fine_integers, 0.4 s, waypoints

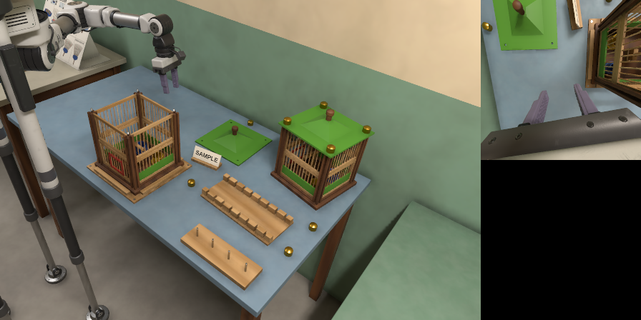R 626 -165 201, 0 -16 -99, -98 -21 4, 50. Base. Camera -223 -1129 889, 63 46 -63, 63 -77 7
62586,-16467,20128,23418,-18912,1514,4998,0,0,0

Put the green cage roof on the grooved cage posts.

69624,-28992,14850,25994,-16756,567,4999,-12,-16,-1
